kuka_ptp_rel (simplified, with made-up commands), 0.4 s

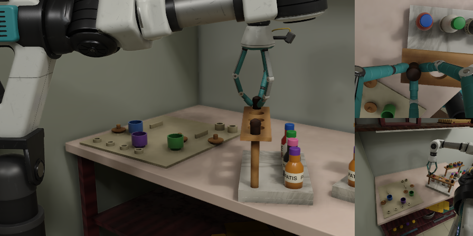R joints 56 104 -53 103 -82 89 30, 347 -537 173, 2 1 -100, -88 47 -1, 16, tips 0 -16 198, 13 8 198, -12 7 198. Torso joints 369. Base. Camera -901 -482 467, 96 12 -26, 12 -99 -3

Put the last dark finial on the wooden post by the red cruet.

PTP_REL {A1 0.02, A2 0.09, A3 0.09, A4 0.32, A5 0.00, A6 0.04, A7 0.26}
GRIP(24.7)
SET_thumb({thumb_x 0.0, thumb_y -7.6, thumb_z 0.9})
SET_index({index_x 7.0, index_y 4.1, index_z 1.5})
SET_middle({middle_x -7.2, middle_y 4.7, middle_z 1.5})
